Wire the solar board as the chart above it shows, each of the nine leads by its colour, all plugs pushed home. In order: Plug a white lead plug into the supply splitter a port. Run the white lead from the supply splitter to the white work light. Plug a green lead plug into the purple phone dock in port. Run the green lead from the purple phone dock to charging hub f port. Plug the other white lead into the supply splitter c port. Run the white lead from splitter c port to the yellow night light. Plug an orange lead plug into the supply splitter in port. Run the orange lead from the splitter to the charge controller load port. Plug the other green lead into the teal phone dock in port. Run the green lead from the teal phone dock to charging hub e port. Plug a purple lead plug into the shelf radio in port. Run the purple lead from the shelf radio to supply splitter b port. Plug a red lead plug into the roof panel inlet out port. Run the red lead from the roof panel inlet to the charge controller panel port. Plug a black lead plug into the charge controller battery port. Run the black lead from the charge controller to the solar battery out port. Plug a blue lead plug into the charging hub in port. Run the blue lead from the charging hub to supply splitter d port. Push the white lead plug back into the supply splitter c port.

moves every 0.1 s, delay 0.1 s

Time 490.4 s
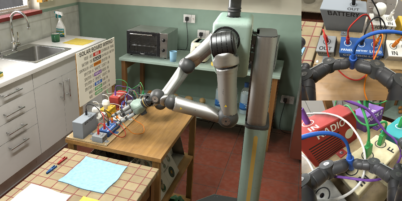C522 R469720790456535582588501547005t500486630i523577645m500509632r477578645e553659780 L462700694420553529535500594006t500514629i523423645m500490631r477422645e592683647

R502501500
Rt500515490m500477483
R502501500497501499500t500516489m500476482
R502501500494501498500
R502502499496500498500
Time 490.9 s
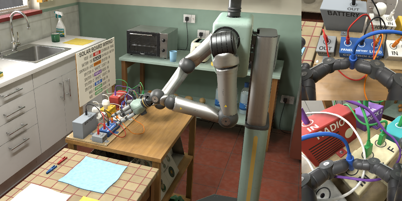C522 R469720790457538582589502546005t500486630i523578645m500509632r477577646e553659780 L462700694420553529535500594006t500514629i523423645m500490631r477422645e592683647

R502503499
R502504499
R502505500
hold
hold
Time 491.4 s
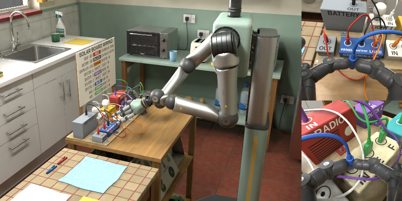C522 R470721790457540581589502546005t500486630i523578645m500509631r477577646e554660781 L462700694420553529535500594006t500514629i523423645m500490631r477422645e592683647

hold
L500499501
hold
hold
hold
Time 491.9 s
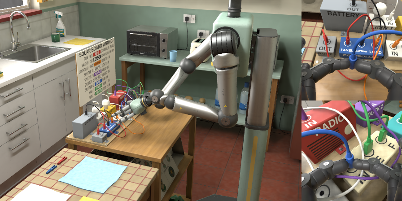C522 R470722790457540581589502546005t500486630i523578645m500509631r477577646e554660781 L462700694420553529535500594006t500514629i523423645m500490631r477422645e592683647

hold
R502500500
R502499500t500515490m500478484r500501499
Rt500511493i500506497m500484489r500507496
Rt500503496i500517490m500496495r500514492
Rt500498499i500517490m500505499r500518489
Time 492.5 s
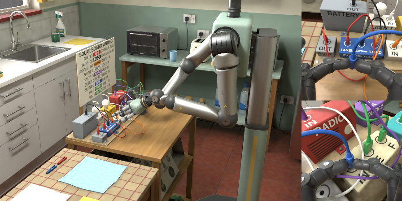C522 R470722790457540581589502546005t500486630i523579645m500509631r477579645e554660781 L462700694420553529535500594006t500514629i523423645m500490631r477422645e592683647

Rt500497499i500513491m500507499r500517489
Ri500512491m500507500r500513490
R501499500499500500500t500497500m500504501
Rm500501500r500503497
R501498500r500502498
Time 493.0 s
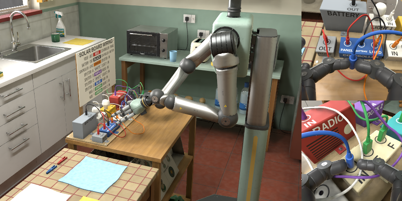C522 R470722790457541580589502546014t500484629i523601631m500515630r477600632e555660781 L462700694420553529535500594006t500514629i523423645m500490631r477422645e592683647

R500493500r500502498
R500489501t500499500
R499491503
R498495505t500501500r500503498
Rt500501500
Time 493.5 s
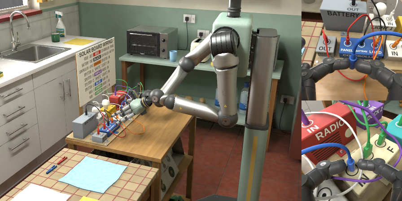C522 R469719790457541580589502546015t500483629i523603629m500515630r477597634e553658783 L462700694420553529535500594006t500514629i523423645m500490631r477422645e592683647

R501498501r500504496
Rr500504497
hold
hold
hold
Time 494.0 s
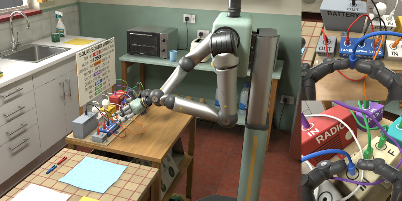C522 R469718791457541580589502546014t500483629i523603629m500515630r477602629e553658784 L462700694420553529535500594006t500514629i523423645m500490631r477422645e592683647

R501499501t500501500m500499500
Rt500505500m500495500
hold
Rm500495500
Rt500501500m500495500
Rt500500499m500497498
Rt500504498i500497502m500493496r500496504
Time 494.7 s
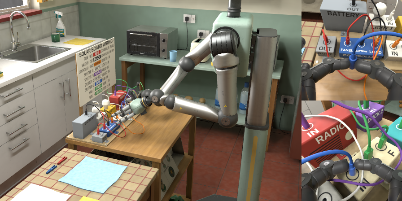C522 R469718792457541580589502546006t500487629i523603629m500511631r477602629e553658784 L462700694420553529535500594006t500514629i523423645m500490631r477422645e592683647

Rt500507496i500494505m500489493r500494505
Ri500494505r500494505
R501500501t500507496i500494505r500494505
R500502501t500507496i500494505m500488493r500494505
R501504500t500508496i500493505m500487493r500493505
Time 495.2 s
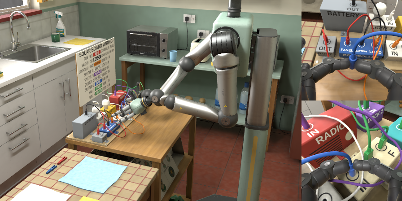C522 R468718792457541580589502546002t500488628i523596635m500509629r477596635e553658784 L462700694420553529535500594006t500514629i523423645m500490631r477422645e592683647

R502507499t500508496i500493505m500487492
Ri500496503
Ri500496502r500496503
Ri500498501m500486492r500495503
hold
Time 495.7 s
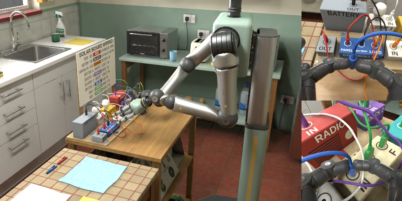C522 R468720792457541580589502546002t500489628i523587641m500509629r477589640e554659783 L462700694420553529535500594006t500514629i523423645m500490631r477422645e592683647

Ri500497502r500499500
Ri500496502r500499500
Ri500497502r500498501
R502502500r500496502
R501503501i500499501r500496502
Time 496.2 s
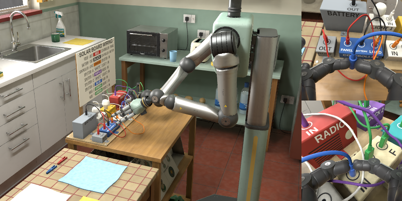C522 R468720792457541580589502546002t500489628i523584643m500509629r477584643e554659783 L462700694420553529535500594006t500514629i523423645m500490631r477422645e592683647

Ri500500499
R502504500e504506492
R502506499r500498501e504507491
R502507499i500497501r500498501
R503508499i500494503
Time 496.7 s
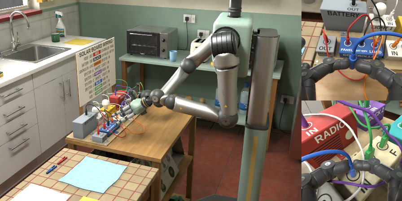C522 R468720792457541580589502546002t500489627i523583642m500509629r477580644e555660781 L462700694420553529535500594006t500514629i523423645m500490631r477422645e592683647

R503508499
hold
hold
hold
R502504499
R502500500
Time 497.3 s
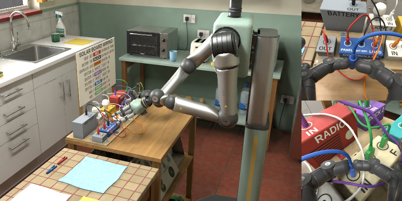C522 R468720792457541580589502546002t500489627i523578645m500509629r477579645e555660781 L462700694420553529535500594006t500514629i523423645m500490631r477422645e592683647

Rt500504498i500507497m500491495r500505497
R502500500t500498500i500514492m500501499r500513492
Rt500493501i500523485m500507501r500519487
Rt500493501i500518488m500508501r500516489
R501500500t500493502i500512490m500508502r500511492
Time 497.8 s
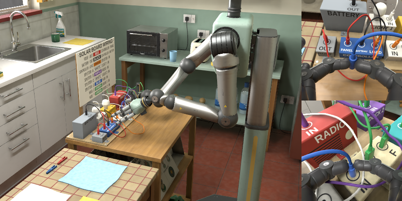C522 R468720792457541580589502546008t500486628i523594636m500512629r477593636e555660782 L462700694420553529535500594006t500514629i523423645m500490631r477422645e592683647

Rt500496501m500504501
Rt500499500i500502498m500501500r500504497
R502498498i500502498
R504492491t500496500m500504500
R504484483498500499500t500493500m500507500
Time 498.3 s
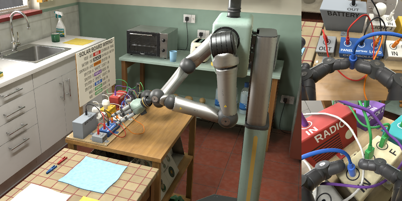C522 R469719791457541580589502546018t500481629i523599633m500517630r477602629e555660782 L462700695420553529535500594006t500514629i523423645m500490631r477422645e592683647

R496474477494500496500t500489502m500510500e484482506
R488464474490500494500t500488500i500503498m500509500e482477511
R486456475489499494500t500489500
R489458480491498494500i500504496
R496473489496493493500t500497500i500503497
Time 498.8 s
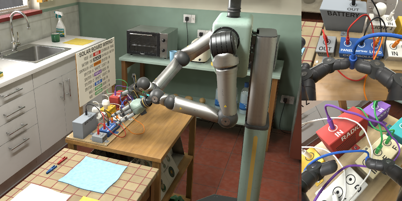C522 R464703779460556573588501547041t500469629i523600632m500528631r477602629e546650786 L462700694420553529535500594006t500514629i523423645m500490631r477422645e592683647

R503488495500487491500t500501500
R508498499503485491500
R509500500504485491500
R509501500504485491500
R509501500505485490500
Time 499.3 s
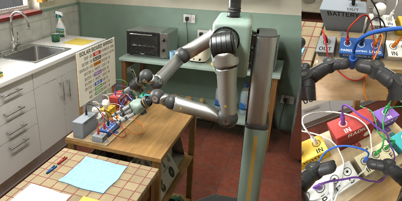C522 R466698776454562564573486567042t500468628i523602629m500529631r477602629e548647794 L462700695420553529535500594006t500514629i523423645m500490631r477422645e592683647

R510502499505485490500
R511502499505485490500
R512502500505486490500t500501500
R513503500506486490500
R512503500506486490500
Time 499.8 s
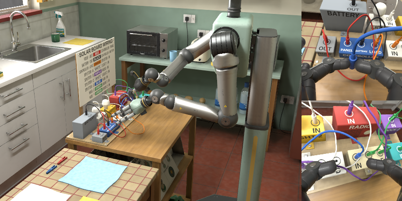C522 R471700776450565557547466581042t500469629i523602629m500529631r477602629e554650802 L462700695420553529535500594006t500514629i523423645m500490631r477422645e592683647

R513503500506486490500
R513502500505486490500
R514503500506486490500
R514503500506485491500
R514503499506485491500
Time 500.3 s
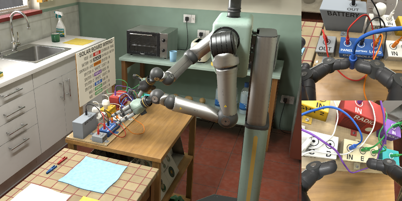C522 R478702776449569551516450585041t500469629i523602629m500529631r477602629e562653808 L462700695420553529535500594006t500514629i523423645m500490631r477422645e592683647

R515502500506486490500
R516502499506486490500
R516502499506486491500
R516502499506486492500
R516502499507485491500
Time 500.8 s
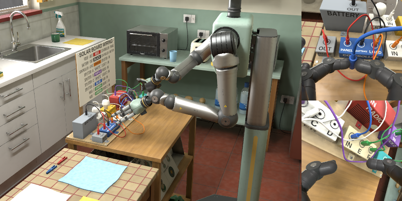C522 R486704775449573545483440578041t500469629i523602629m500529631r477602629e571656813 L462700695420553529535500594006t500514629i523423645m500490631r477422645e592683647

R517501499507485491500
R518501499506486491500
R518501498506486491500
R519501498507485491500
R519500498507485491500t500502500m500498500
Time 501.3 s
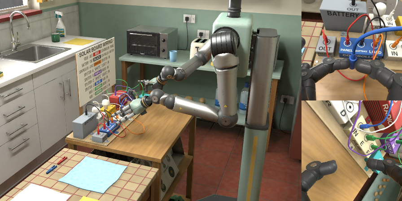C522 R495706775450577540452437561041t500469629i523602629m500529631r477602629e579657817 L462700695420553529535500594006t500514629i523423645m500490631r477422645e592683647

R519499498507485492500t500506500m500495500
R520499497507485492500t500509500m500491500
R520499497506485492500t500507500m500495500
R521499497506485492500t500503500m500495500
R522498497507485491500t500501500m500496500
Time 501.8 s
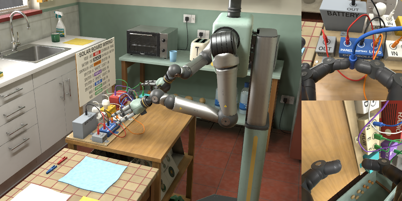C522 R505706773452580536428441535028t500476629i523602629m500522631r477602629e587657821 L462700695420553529535500594006t500514629i523423645m500490631r477422645e592683647

R522497496508486491500t500501500
R523498495508486492500t500502500
R524498495508487492500t500499500
R521498496508490493500t500502499i500498502m500495498r500498501
R515498496506493495500t500501500i500501500m500499500r500501500
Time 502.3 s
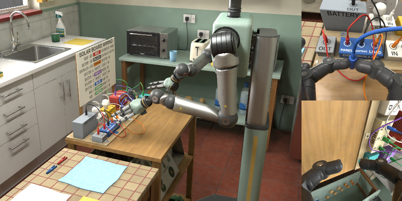C522 R518705772455582536413450506023t500477629i523602629m500518631r477602629e591655825 L462700695420553529535500594006t500514629i523423645m500490631r477422645e592683647

R508499497503497497500t500502499m500498499
Rt500502500m500502501
hold
hold
hold
hold
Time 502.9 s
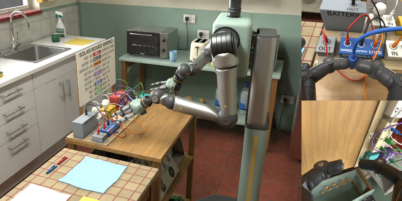C522 R520705771457582537411453500020t500480629i523601630m500518631r477603629e590654826 L462700695420553529535500594006t500514629i523423645m500490631r477422645e592683647

R501500498
hold
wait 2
B500496496
B501486483
B502472467
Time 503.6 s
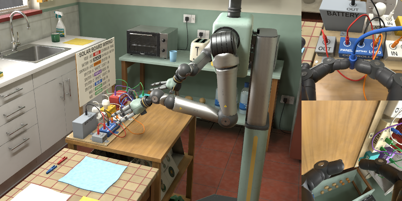C522 R521705771457582538411454500020t500480629i523601630m500518631r477603629e591654826 L462700695421553530535500594006t500514629i523423645m500490631r477422645e592683647

B503458452
B503448440
B502445436
B502445436
B502451443
